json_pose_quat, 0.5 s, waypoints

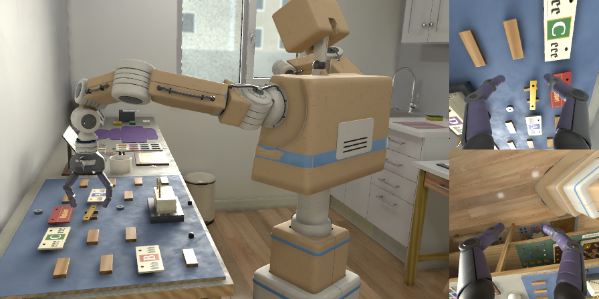R 377 -260 151, 0 0 -100, -71 70 0, 68, tips 0 -43 146, 0 42 147. L 366 558 92, 0 -1 -100, 63 78 -1, 68, tips 0 43 146, 0 -42 147. Base. Camera -708 1072 518, 70 -68 -22, -69 -73 3
{"right": {"position": [0.377, -0.260, 0.151], "rotation": [0.002, 0.387, -0.922, 0.001], "gripper": 0.068, "thumb": [0.000, -0.043, 0.146], "index": [0.000, 0.042, 0.147]}, "left": {"position": [0.366, 0.558, 0.092], "rotation": [0.001, 0.333, 0.943, -0.004], "gripper": 0.068, "thumb": [0.000, 0.043, 0.146], "index": [0.000, -0.042, 0.147]}, "base": [0.000, 0.000, 0.000]}

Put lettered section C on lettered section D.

{"right": {"gripper": 0.069, "thumb": [0.000, -0.044, 0.146], "index": [0.000, 0.043, 0.147]}, "left": {"position": [0.347, 0.668, 0.066], "rotation": [0.000, 0.292, 0.957, -0.002], "gripper": 0.070, "index": [0.000, -0.043, 0.147]}}
